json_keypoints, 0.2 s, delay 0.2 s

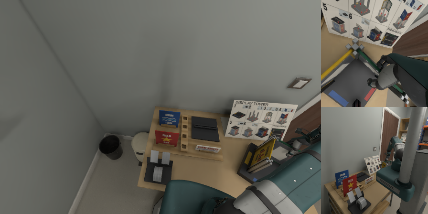R 498 -411 196, -56 21 -80, 75 -28 -60, 21, tips 16 35 124, 23 69 92, 5 73 97. Base. Head 18 50. Camera 14 196 937, 61 20 -77, 30 -95 0
{"arm": {"points": [565.7, -436.2, 291.9, 483.0, -404.7, 208.2, 513.6, -416.4, 183.6], "thumb": [16.0, 35.1, 123.5], "index": [22.7, 69.4, 91.9], "middle": [4.8, 72.7, 97.2]}, "base": [0.0, 0.0, 0.000], "head": [0.310, 0.872]}

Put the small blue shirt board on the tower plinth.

{"arm": {"points": [568.7, -432.2, 349.7, 486.2, -400.9, 265.8, 516.4, -412.4, 241.6], "thumb": [15.8, 35.0, 123.5], "index": [22.6, 69.5, 91.8], "middle": [4.8, 72.2, 97.5]}}
